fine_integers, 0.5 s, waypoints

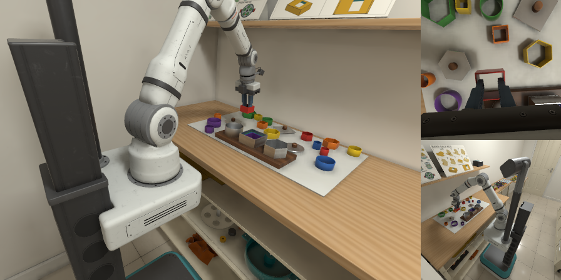R 617 136 132, 17 1 -98, 3 -100 0, 24. Base. Camera -187 -531 433, 59 68 -43, 77 -64 4
61705,13553,13207,-31233,-492,-2751,2398,0,0,0

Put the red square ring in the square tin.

53819,3405,12888,-31306,-361,-2652,2712,-4,0,0
